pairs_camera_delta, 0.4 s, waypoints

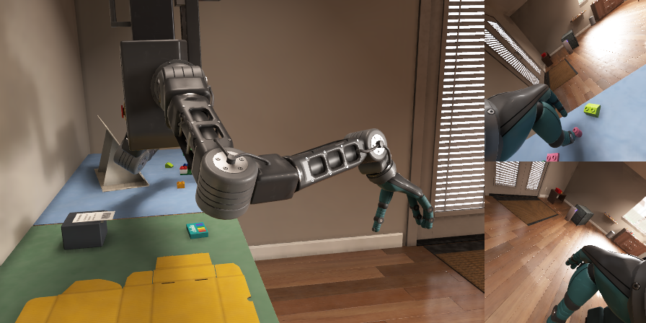R 366 145 1091, 3 97 23, 97 -9 24, 96, tips 15 -12 123, 21 106 124, 4 106 125, -13 107 122. L -160 22 2031, 10 96 25, -98 14 -16, 19, tips 15 -23 124, 15 -70 125, 6 -43 74, -10 -40 66. Base. Camera 1334, -3 -97 -23

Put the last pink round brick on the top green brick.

R: position x=+0 y=+0 z=+0 thumb thumb_x=+0 thumb_y=+0 thumb_z=+0 | L: position x=-1 y=+19 z=+5 rotation rx=-0.1 ry=+0.6 rz=-0.5 grip=-1 thumb thumb_x=+0 thumb_y=+0 thumb_z=+0 index index_x=+0 index_y=+0 index_z=+0 middle middle_x=+0 middle_y=+0 middle_z=+0 ring ring_x=+0 ring_y=+0 ring_z=+0 | base forward=+0 left=+0 turn_left=+0.0
